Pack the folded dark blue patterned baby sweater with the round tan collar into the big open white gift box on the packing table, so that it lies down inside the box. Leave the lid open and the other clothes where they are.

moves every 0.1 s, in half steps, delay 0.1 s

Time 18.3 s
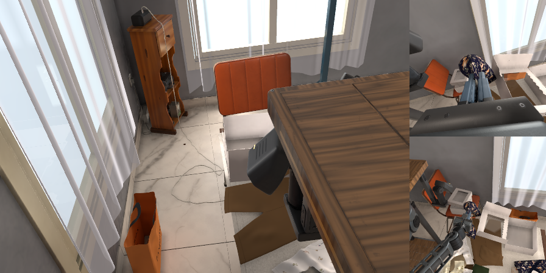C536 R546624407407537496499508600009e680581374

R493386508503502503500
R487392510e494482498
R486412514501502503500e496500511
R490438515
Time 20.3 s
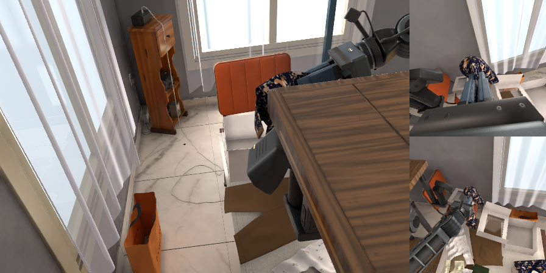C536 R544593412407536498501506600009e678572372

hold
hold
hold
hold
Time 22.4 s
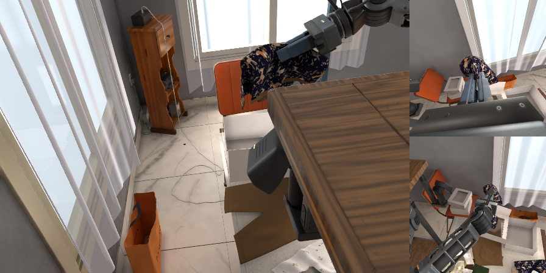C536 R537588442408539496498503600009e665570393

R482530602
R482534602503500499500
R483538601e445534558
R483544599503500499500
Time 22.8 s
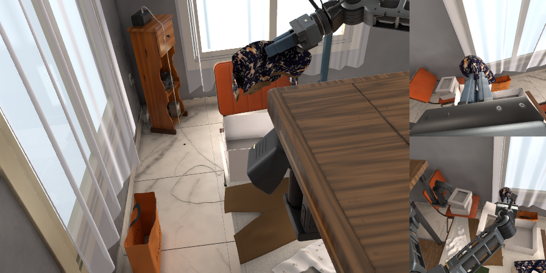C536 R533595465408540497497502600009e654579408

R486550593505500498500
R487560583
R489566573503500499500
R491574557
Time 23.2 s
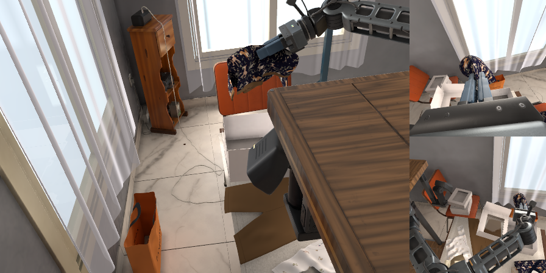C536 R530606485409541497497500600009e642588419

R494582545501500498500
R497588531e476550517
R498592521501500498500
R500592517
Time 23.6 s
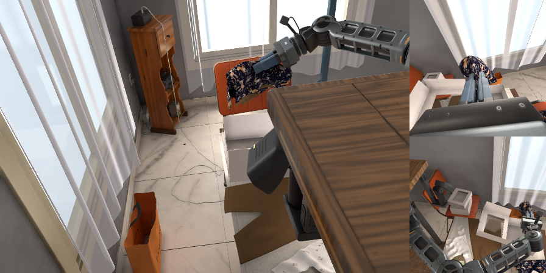C536 R529624496409541497496500600009e635600425

R498594516501500498500
R493588512
R487584510
R483580511502500501500
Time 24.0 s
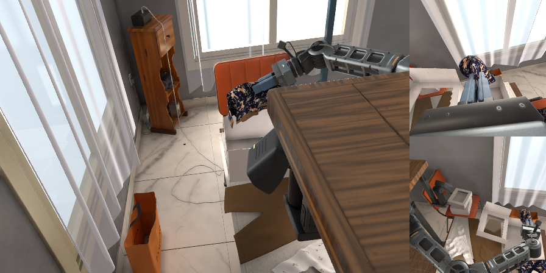C536 R528644499409542497496500600009e631612427

R479578509
R485576511501500498500e463540507
R493576512500500494500e463530507
R502574505500500489500e473520504
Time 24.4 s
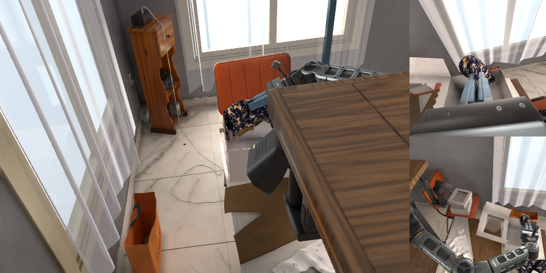C536 R525662502409542497496500600009e624623428

R505572493498498482500e480512503
R507562477499498476500e494494504
R502558460496496471500e501478503
R503554452494494470500e498472506
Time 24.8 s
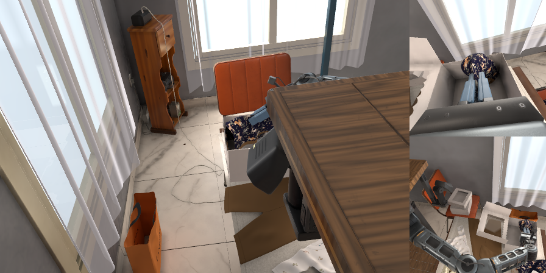C536 R525677501415552496496501600009e620625429

R503554452493494469500e488472508
R503552458493492469500e474470511
R504548467493492469500e463474513
R506546472491492469500
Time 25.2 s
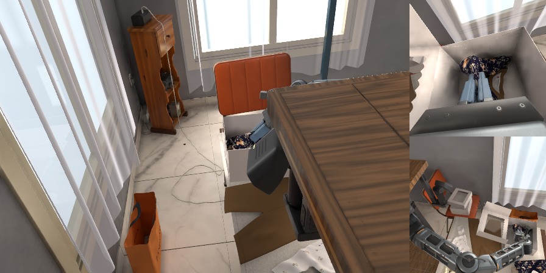C536 R526690492429569489493508599009e619619431

R507544475493494469540
R505536481495494474540
R503524486496494481540
R501510492497496490540
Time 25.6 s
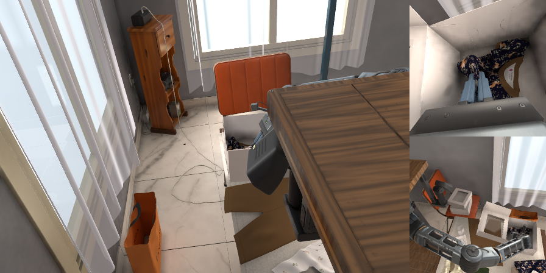C536 R527700487445582482491515598009e610615433

R501502496499500497538
hold
R501496498500500500500
hold
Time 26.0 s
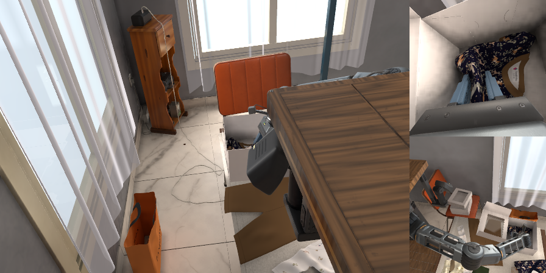C536 R527702487449584481490517598039e608615434

R501496498
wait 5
R501496498
hold
hold
R500474504501500503522
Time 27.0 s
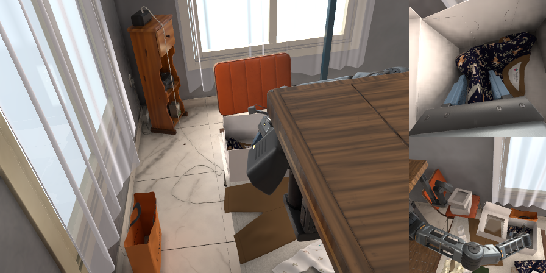C536 R527701486449584480490517598050e608615434

R499452508505502504500
R499430515506504507500
R498418516507506509540
R505410521508508512537
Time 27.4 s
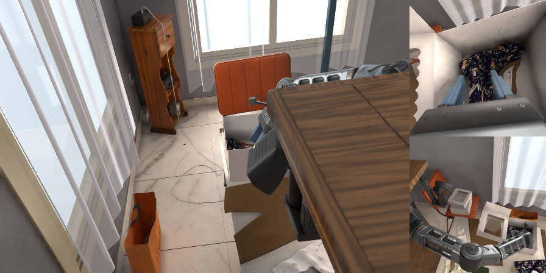C536 R527691489445582484491513599062e611611433

R513408522509508516500
R523404524508512523500e557472486
R530400527509514527500e569478477
R535402526511514528500e570486475
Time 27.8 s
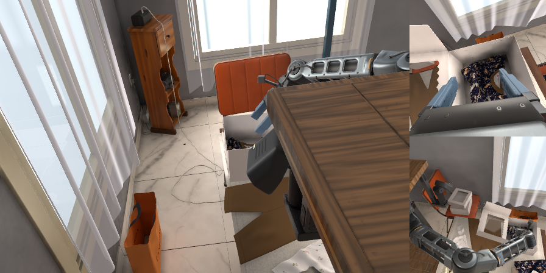C536 R530672494434575494498506600094e621603431

R534410524510514525500e563494475
R528428517507510520500e547494479
R517450511505506515500
R509474505
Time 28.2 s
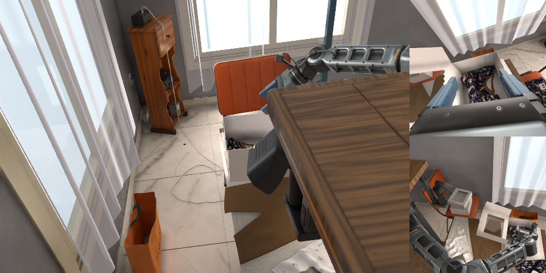C536 R537655499423564505506500600094e633600426

R503490499500502504500
R499496497
R499496497500500500500
hold
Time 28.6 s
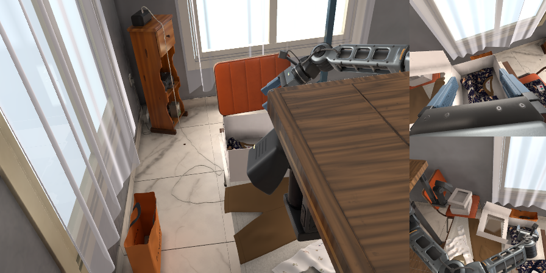C536 R537653499421561506507499600094e636600425

R501498498
R501498498
hold
hold
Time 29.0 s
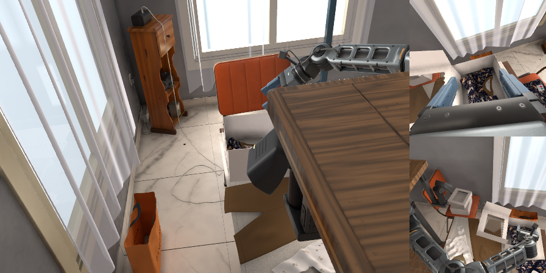C536 R537654500422562506507499600094e636600425

hold
hold
hold
hold
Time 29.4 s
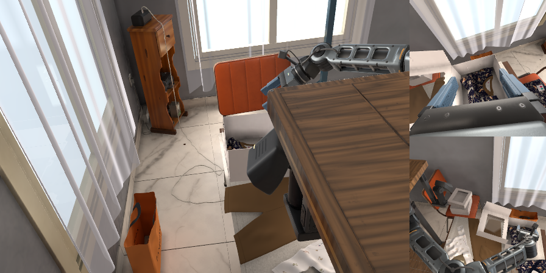C536 R537654499422562506507499600094e635600425

hold
hold
hold
hold
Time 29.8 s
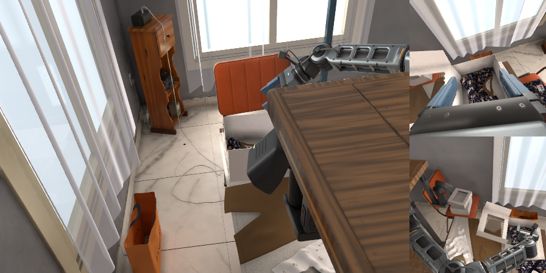C536 R537654499422562506507499600094e635600425

done
